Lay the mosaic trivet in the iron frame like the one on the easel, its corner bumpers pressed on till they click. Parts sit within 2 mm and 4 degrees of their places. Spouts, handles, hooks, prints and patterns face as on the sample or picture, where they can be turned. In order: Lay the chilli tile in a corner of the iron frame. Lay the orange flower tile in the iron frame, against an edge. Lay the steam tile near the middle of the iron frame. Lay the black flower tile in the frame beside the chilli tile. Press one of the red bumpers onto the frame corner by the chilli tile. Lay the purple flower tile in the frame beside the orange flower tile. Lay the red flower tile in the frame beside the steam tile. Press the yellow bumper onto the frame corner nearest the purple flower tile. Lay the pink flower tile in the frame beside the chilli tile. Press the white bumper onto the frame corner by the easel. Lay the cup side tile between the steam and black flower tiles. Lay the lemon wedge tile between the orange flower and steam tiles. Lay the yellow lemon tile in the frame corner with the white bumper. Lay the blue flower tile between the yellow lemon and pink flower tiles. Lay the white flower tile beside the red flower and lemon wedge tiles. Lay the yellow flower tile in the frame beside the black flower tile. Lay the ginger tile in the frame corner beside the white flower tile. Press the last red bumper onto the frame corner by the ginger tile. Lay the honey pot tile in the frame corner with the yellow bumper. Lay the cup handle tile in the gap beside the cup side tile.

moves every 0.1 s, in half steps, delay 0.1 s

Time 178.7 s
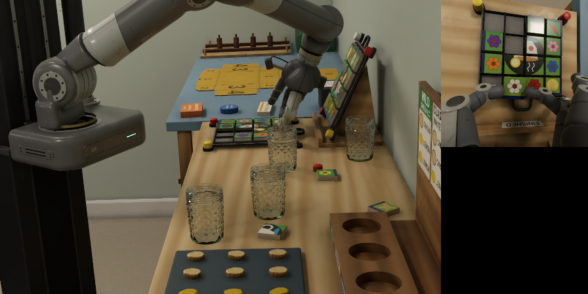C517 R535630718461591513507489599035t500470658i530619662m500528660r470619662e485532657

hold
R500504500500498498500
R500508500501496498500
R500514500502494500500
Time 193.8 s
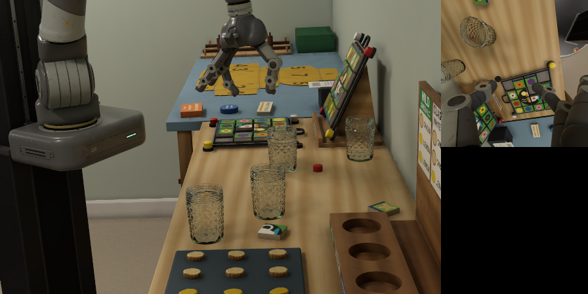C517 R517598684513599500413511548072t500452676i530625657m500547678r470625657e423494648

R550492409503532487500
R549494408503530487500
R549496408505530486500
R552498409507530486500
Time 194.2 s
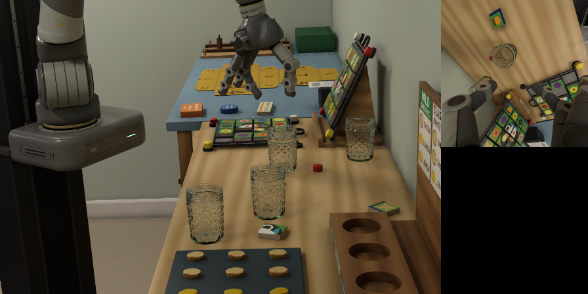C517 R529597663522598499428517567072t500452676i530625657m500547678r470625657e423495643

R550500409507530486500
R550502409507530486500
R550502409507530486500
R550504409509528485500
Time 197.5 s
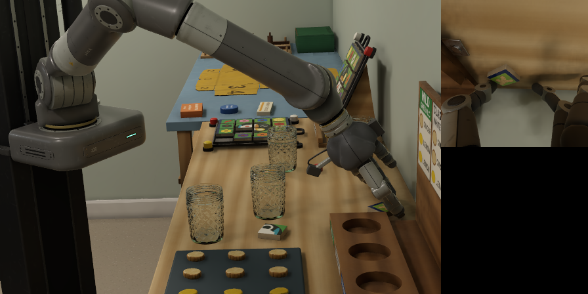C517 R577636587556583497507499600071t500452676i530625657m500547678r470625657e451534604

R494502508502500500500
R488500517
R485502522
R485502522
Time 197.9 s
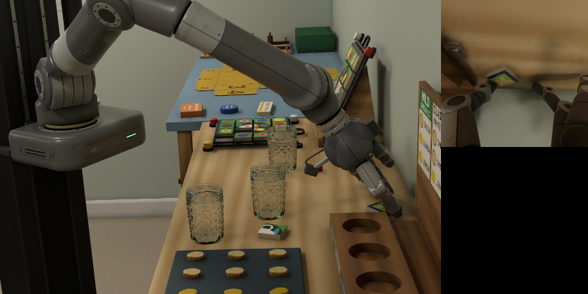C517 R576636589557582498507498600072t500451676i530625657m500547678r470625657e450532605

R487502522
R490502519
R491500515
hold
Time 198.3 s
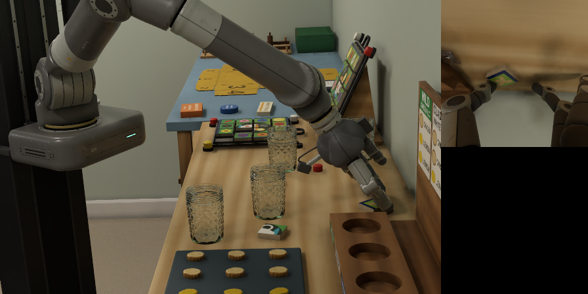C517 R573636594557582497507498600073t500451676i530625657m500547678r470625657e449529607

R500500502
R502490500
R502480500
R501474498
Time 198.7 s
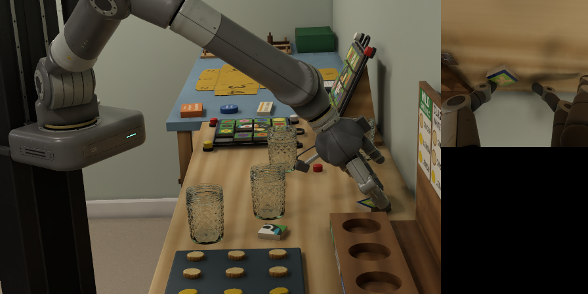C517 R573634594556582498507498600072t500451676i530625657m500547678r470625657e448528607

R501476498
R501484498
hold
hold
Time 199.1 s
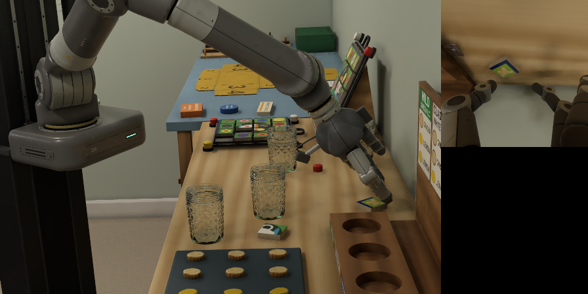C517 R573630593556583498507498600072t500451676i530625657m500547678r470625657e447527607

hold
R495494503497496505500t500507491m500491487
R488486509495492512500t500511486m500488482
R477486514492480525500t500512487m500493494
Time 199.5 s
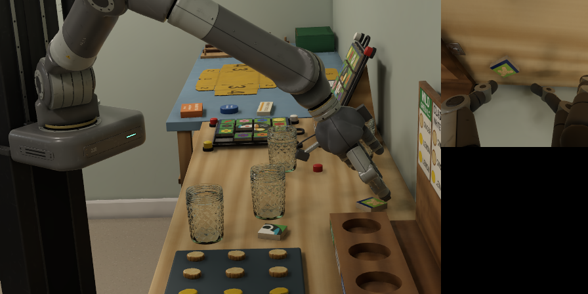C517 R572629594553585498504500600056t500458669i530625657m500537667r470625657e447526608

R470492513491470537500t500513495i500496503m500486498r500496503
R480498503491466546500t500498499i500500499m500499496r500500499
R492498494491462548500t500496499i500501499r500501499
R503502487496466542500t500495497
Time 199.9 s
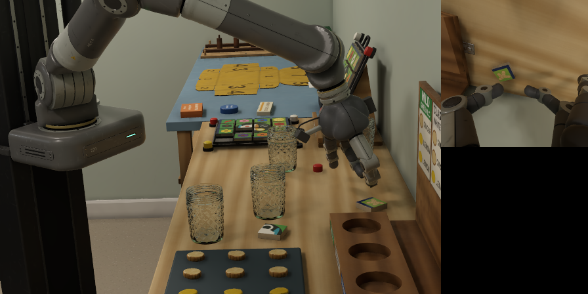C517 R567628595525597501477505597044t500465662i530624657m500532661r470624657e456531611

R510506481500474533500t500499496
R515508478498478527500
R518510479500480525500
R517514484500484518500
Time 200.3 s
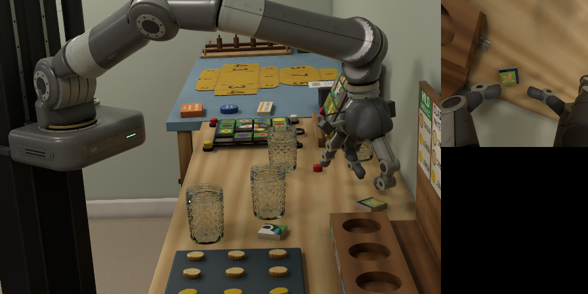C517 R569629591504600504459497591047t500463658i530625657m500534660r470625657e473545616

R511518487499490513500
hold
hold
hold
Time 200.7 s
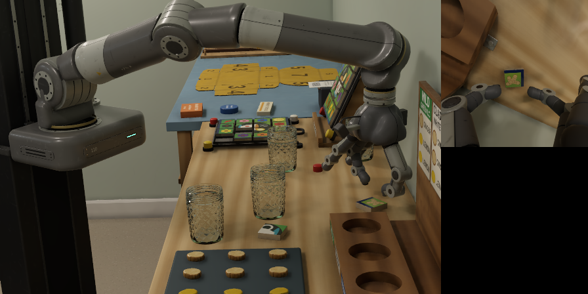C517 R570631589498600504456495589047t500463658i530625657m500534660r470625657e479553618

R500500498500500500500
hold
hold
R500508500
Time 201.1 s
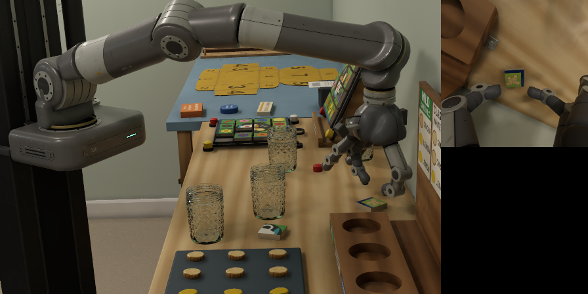C517 R570631589498600504455495589047t500463658i530625657m500534660r470625657e479553618

R500516502
R498528500
R498534500
R500528500
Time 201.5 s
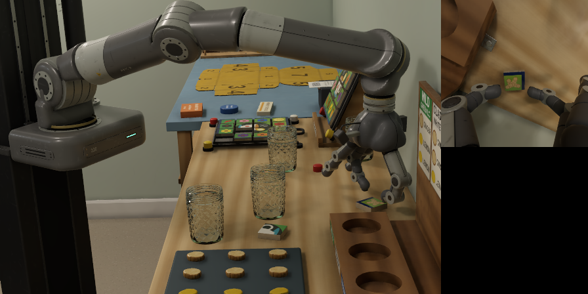C517 R570637589498600504456495589047t500463658i530625657m500534660r470625657e479554618

R500518500
R500508500
hold
hold
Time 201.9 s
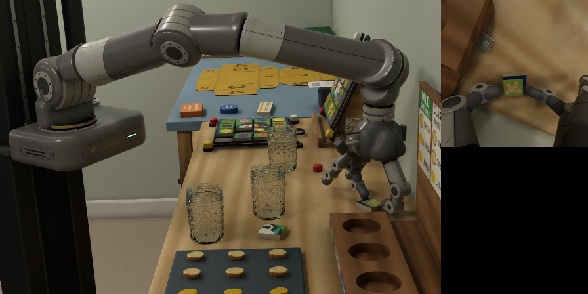C517 R570639589498600504456495589047t500463658i530625657m500534660r470625657e479555617

hold
Rt500504500m500495500
hold
Rm500495500
Rt500506500m500495500
Rt500506500m500499500
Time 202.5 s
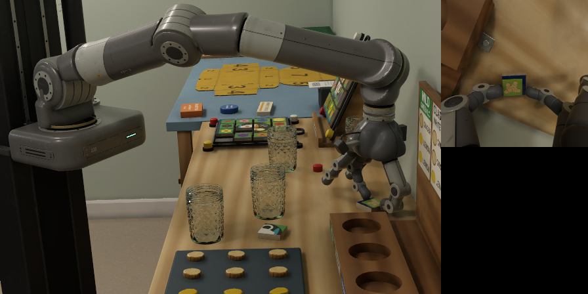C517 R570639589498600504456495589038t500468658i530625657m500529661r470625657e479555617

Rt500502499m500496498r500499501
Rt500502498i500496504m500494497r500496504
Ri500494505m500493497r500494505
Ri500494505m500494499
Rt500503499m500495499
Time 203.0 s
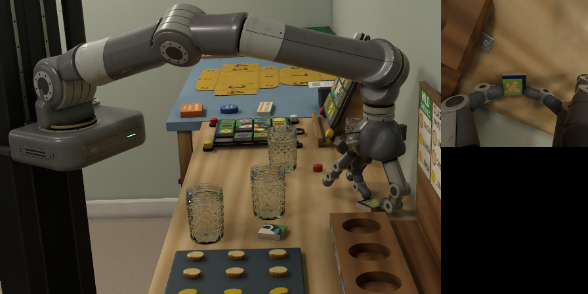C517 R570639589498600504455495589037t500468658i530619662m500528660r470619662e479555617

Ri500497503r500497502
Ri500497502r500497502
hold
R500502500
R500494500
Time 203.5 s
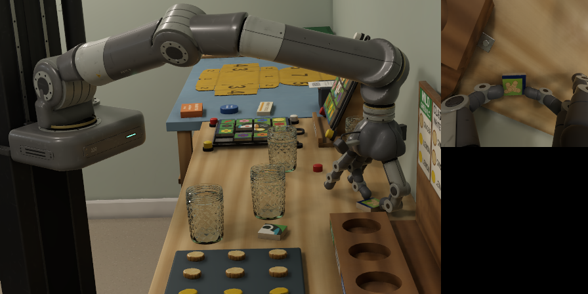C517 R570639589498600504455495589037t500468658i530615664m500528660r470616664e479555617

R500478500
R497450505500506500500t500504499i500499501m500495499r500499501
R493418514500514500500i500498502m500494498r500498502
R483404531499530502500t500505498i500497502m500493497r500497502
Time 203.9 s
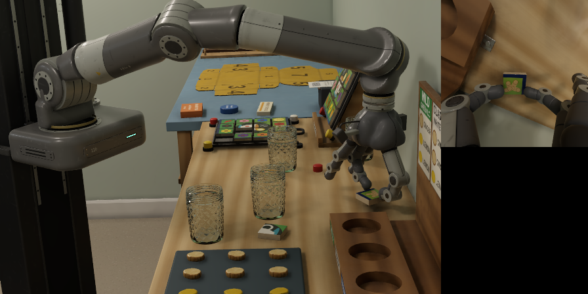C517 R570629590498600504460495592035t500469658i530615665m500528660r470615665e478550619

R474408552499550502500t500506498i500496502m500492497r500496503
R465426568499564502500i500497502m500491497r500496503
R461446576499572502500t500507497i500497502m500490496r500496502e456408538
R457466577499574504500i500496502m500489496r500496502
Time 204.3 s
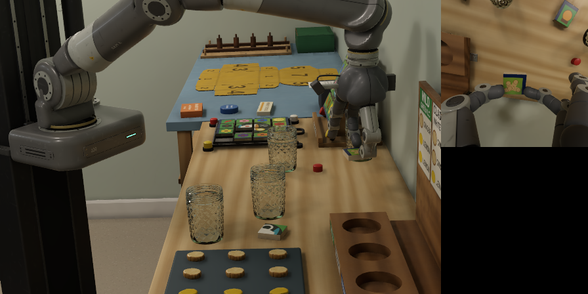C517 R563612604499600503505497600035t500469658i530611668m500528660r470610668e468530625

R456480579499574504500t500508497i500496503m500488495r500497502
R454490579499572502500i500496502m500487495r500497502
R454494581499574502500
R454498588500574502500t500509496i500496502m500486494r500496502
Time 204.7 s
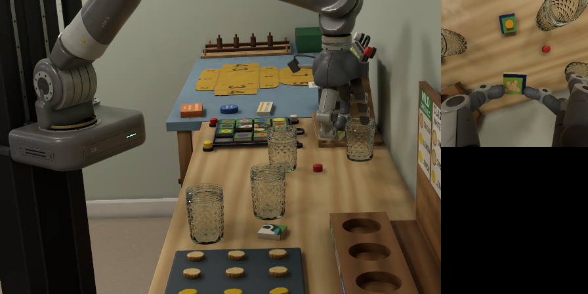C517 R553610622499600502557499582035t500469658i530605671m500528660r470606670e459515635

R455500592500574502500t500510496i500497502m500485494r500496502
R455498592499576502500t500511495i500496502m500484493r500496502
R459498593499576502500i500496502m500483493r500496502
R466500595500576502500i500496502m500482492r500496502
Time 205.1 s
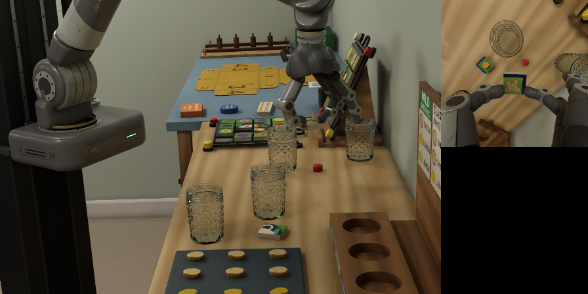C517 R543610642499600502593500537035t500469658i530601673m500528661r470602673e452505647

R472500594500576502500t500512495i500496502r500496502
R477498592499574502500t500512494i500496502m500481491r500496502
R484498593498574500500
R487500590500576500500i500497501r500497502
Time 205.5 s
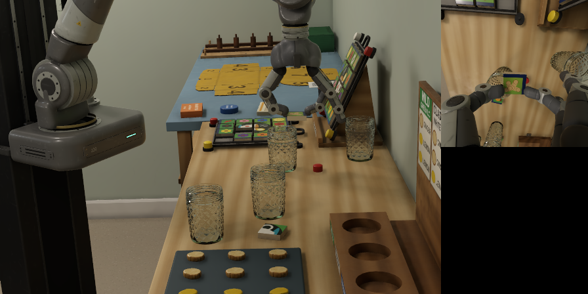C517 R538610665500600501596500473035t500469658i530597675m500528661r470597675e448500658

R489500587500574502500
R490500583500574502500
R492498582500574500500
R489502581500576500500
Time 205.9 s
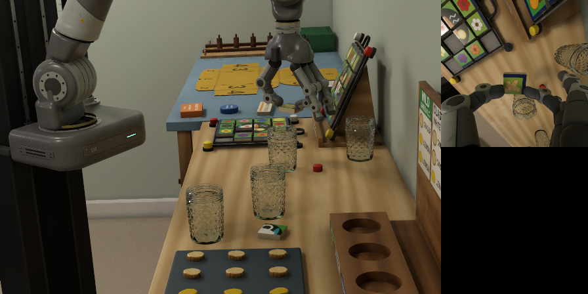C517 R536610681500600501572501430035t500469658i530595676m500528661r470595676e448499666

R488510577500576500500
R488522575500574500500
R487538573500574498500
R485558565500566498500
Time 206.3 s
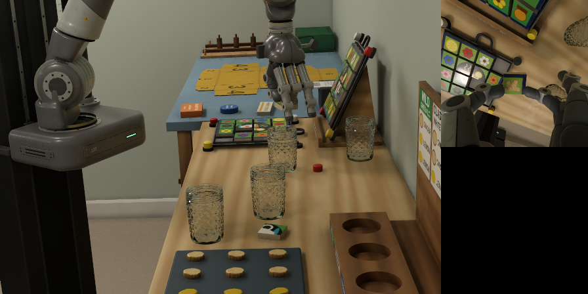C517 R533615698500600500522500403035t500469658i530595676m500528661r470595676e449499674

R487576548500552500500
R493576531500534500500
R497558513502516500500
R497532503
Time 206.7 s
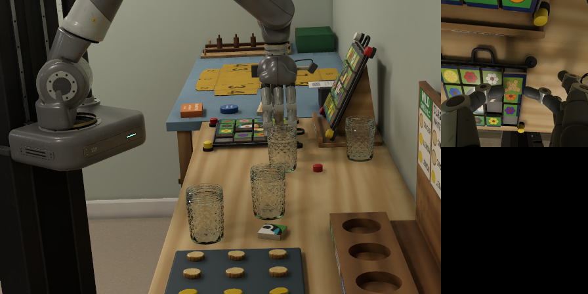C517 R531630706500600500495500400035t500469658i530595676m500528661r470595676e456503678

R500512498
R500502500500500498500
hold
hold
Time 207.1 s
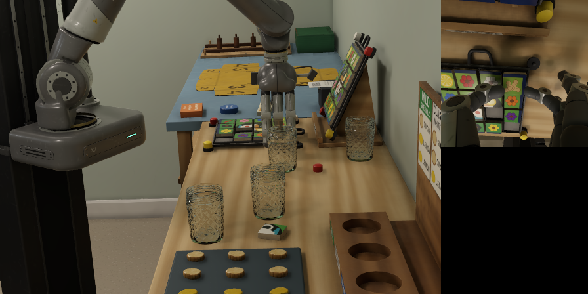C517 R531632706500600500494500400035t500469658i530595676m500528661r470595676e456504679

hold
hold
R498504499
R495510497499500502500
R498512499
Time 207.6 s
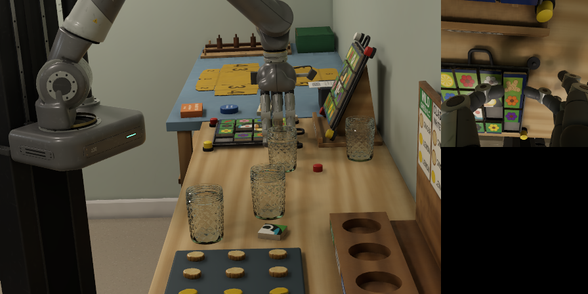C517 R531632706500600500495500400035t500469658i530595676m500528661r470595676e457504679

R500512500500500500500
hold
hold
R500500500
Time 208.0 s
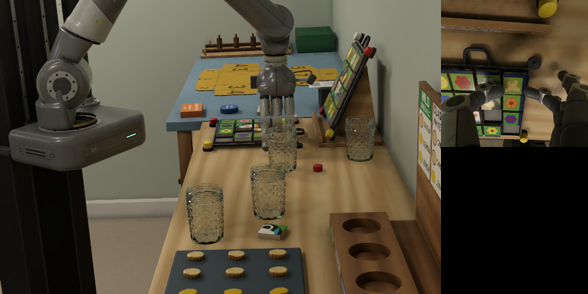C517 R531634706500600500495500400035t500469658i530595676m500528661r470595676e458505679

hold
Rt500509496m500486494
Rt500503499m500495499
Rt500499500m500501500
Rt500497500m500502500
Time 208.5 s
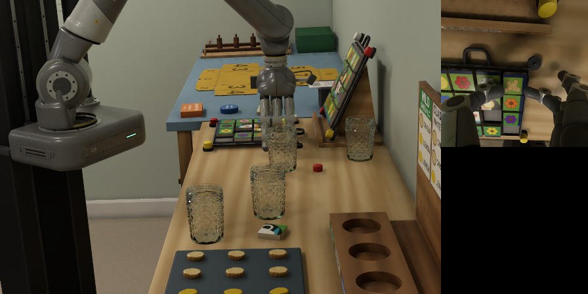C517 R531635706500600500495500400035t500469658i530595676m500528661r470595676e458505679

Rt500496500m500504500
Rt500494500i500509496m500507500r500508496
Ri500519490r500517491
Ri500517490m500503499r500520487
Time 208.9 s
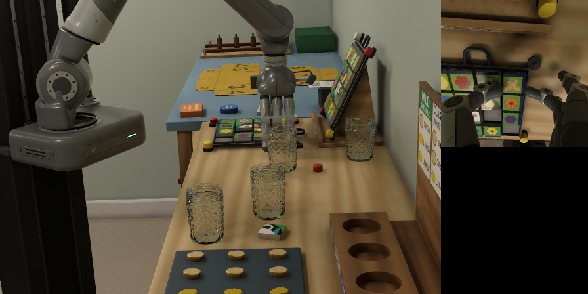C517 R531635706500600500495500400044t500465658i530600673m500533661r470600674e458505679

Ri500515490r500518487
Ri500512491r500512491
R500496500r500508493
R500482500i500506495r500504496
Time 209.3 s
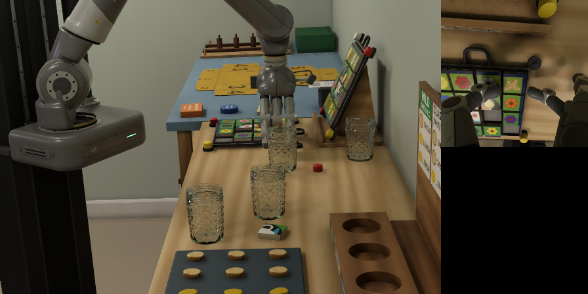C517 R531634706500600500495500400048t500463658i530619661m500535660r470622660e457505679

R500464498i500504497e485490489
R501436489r500503497
R508414475r500503497
R516412455r500503497
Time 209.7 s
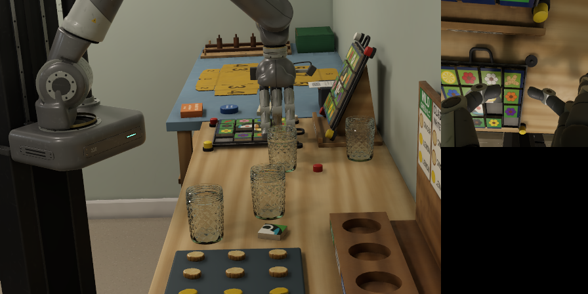C517 R531624704500600500495500400048t500463658i530625657m500535660r470619662e451501676

R521426433498500500500r500503497
R526446415r500503497
R530464406497500503500
R533482401
